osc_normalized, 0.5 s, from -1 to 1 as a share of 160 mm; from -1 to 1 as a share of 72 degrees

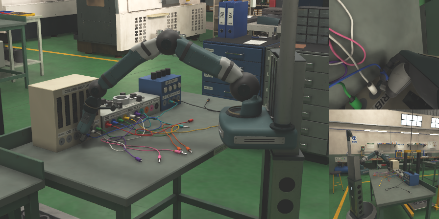R 712 -136 29, 14 -63 -77, 44 73 -52, 1, tips 18 35 106, 19 55 108, 7 46 62. Base. Camera 294 1942 767, 4 -96 -28, -100 -4 0

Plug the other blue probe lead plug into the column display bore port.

[0.005, 0.003, 0.018, -0.004, 0.018, 0.020, 1.00, 0.000, 0.000, 0.000, 0.000, 0.000, 0.000, 0.000, 0.000, 0.000, -0.001, 0.000, -0.001]
